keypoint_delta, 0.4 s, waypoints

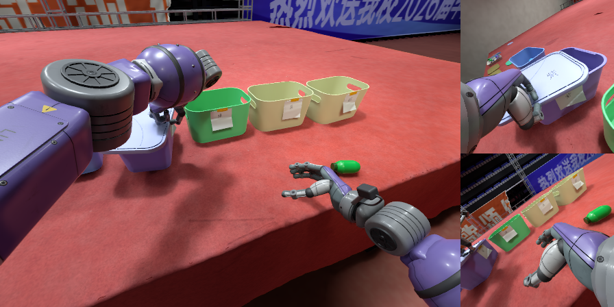R 156 379 361, -84 39 37, 40 0 91, 80, tips 15 -1 124, 21 94 125, 4 94 125, -13 95 122. L -194 328 548, -13 98 15, 99 12 8, 1, tips 18 -35 107, 19 -57 107, 6 -45 62, -10 -43 56. Camera 476, 0 63 78, 100 0 0

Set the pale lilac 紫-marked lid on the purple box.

R500500500t500500500i500500500r500500500 L500498500496499500505501500t502477481i504520487m500500500r500500500
